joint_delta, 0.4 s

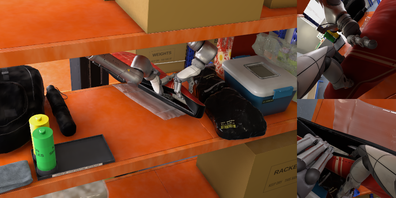R joints 96 62 -115 101 -38 16 -60, 659 -63 130, 33 93 -16, 5 -19 -98, 104, tips 8 -15 131, 14 110 135, 3 114 136, -12 116 131. L joints 85 14 -48 51 100 -80 -66, 735 -113 141, 15 -10 -98, 39 92 -3, 27, tips 12 -13 135, 25 -58 136, 7 -53 137, -11 -58 131. Torso joints 687. Base. Camera 1613 -1273 1064, -57 61 -55, 70 71 5

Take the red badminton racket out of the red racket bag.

R542475441513491435570500t500501500i498497501m503502499 L492502501507500502495488t502488499i499505499m500504498r500502499 B500500500
